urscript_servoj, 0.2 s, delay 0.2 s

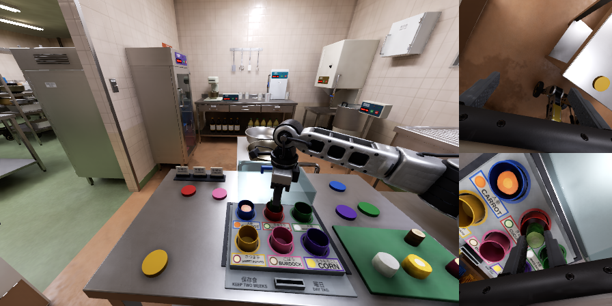R joints 87 39 -81 92 -92 97 -15, 482 -175 96, 0 0 -100, 93 -37 0, 28. L joints 104 94 -73 118 -81 112 41, 307 428 219, 14 4 -99, 26 -96 -1, 110. Torso joints 378. Base. Camera 131 -6 432, 89 -6 -45, -7 -100 0
servoj([1.5149, 0.6740, -1.4167, 1.6090, -1.6119, 1.6885, -0.2626]) # right
rq_move(190) # right
servoj([1.8209, 1.6410, -1.2752, 2.0668, -1.4176, 1.9508, 0.7071]) # left
rq_move(0) # left
set_torso([0.378])
set_base([0.000, 0.000, 0.0000])

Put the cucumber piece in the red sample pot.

servoj([1.4741, 0.6767, -1.4354, 1.6123, -1.6452, 1.6455, -0.2639]) # right
rq_move(194) # right
